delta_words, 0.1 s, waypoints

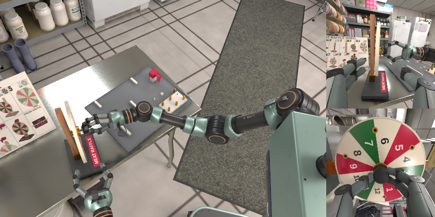R -227 915 539, -92 -1 -39, 2 -100 -3, 25, tips 0 -22 145, 12 20 146, -12 20 146. L -187 911 362, -39 4 92, 92 0 39, 69, tips 0 44 146, 12 -42 147, -12 -42 147. Base. Camera 1127, 6 81 58, 100 -8 0

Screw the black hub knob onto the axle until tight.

R right 0 tipnear 26 ccw 1 tipright 11 close 15t500529486i500477490m500476490 L right 0 tipnear 1 open 1t500500500i500500500m500500500 B500500500
